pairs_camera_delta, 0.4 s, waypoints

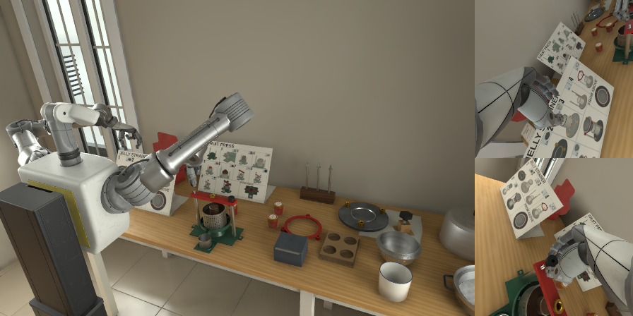R -200 114 1519, 7 90 43, -25 -40 88, 22, tips 16 32 134, 26 71 135, 6 70 135, -11 47 60. L -558 -59 1741, 6 90 42, -91 23 -35, 42, tips 14 -22 134, 25 -80 135, 7 -80 135, -11 -43 71. Base. Camera 995, -6 -90 -43

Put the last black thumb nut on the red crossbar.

R: position x=+0 y=+1 z=+2 grip=-15 thumb thumb_x=-2 thumb_y=+18 thumb_z=-6 index index_x=-1 index_y=-11 index_z=-3 middle middle_x=+0 middle_y=-7 middle_z=-3 ring ring_x=+0 ring_y=+0 ring_z=+0 | L: position x=+0 y=+0 z=+0 grip=-1 thumb thumb_x=+0 thumb_y=+1 thumb_z=+0 middle middle_x=+0 middle_y=+0 middle_z=+0 ring ring_x=+0 ring_y=-1 ring_z=+0 | base forward=+0 left=+0 turn_left=+0.0
